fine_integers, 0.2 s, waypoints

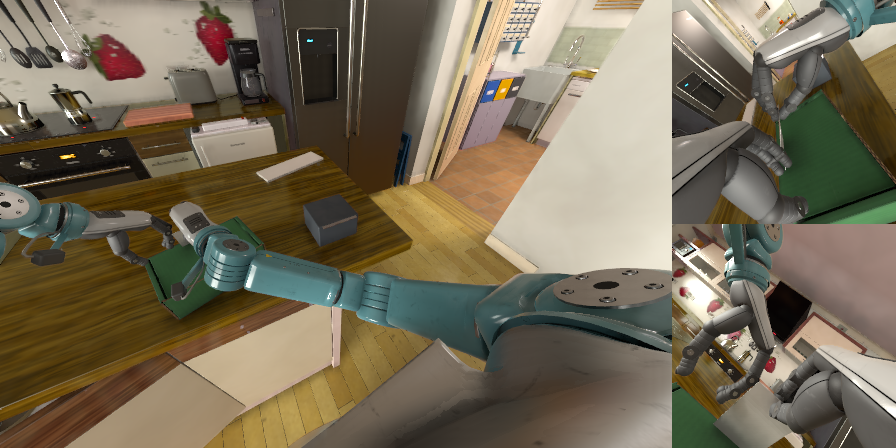R 587 45 170, 73 15 -67, 65 15 74, 0, tips 15 41 123, 19 50 125, 5 51 124. L 591 131 132, 2 -3 -100, -47 88 -4, 40, tips 15 -19 124, 21 -74 126, 4 -74 126. Base. Head -32 43. Camera 96 -43 520, 63 -39 -68, -52 -85 0
58665,4451,16975,15522,19323,8467,0,1495,4089,12309,1940,5042,12495,531,5082,12409,59129,13144,13189,-7599,30385,-593,3961,1517,-1925,12417,2115,-7409,12554,450,-7364,12551,0,0,0,-5520,7437

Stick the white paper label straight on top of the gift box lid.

57512,4104,15475,15526,19321,8463,0,1790,6137,11419,1927,3539,11786,510,4213,11908,60754,9681,12289,-7607,30368,-559,3992,1504,-1896,12420,2113,-7430,12557,449,-7385,12557,12,-7,1,-5517,7437
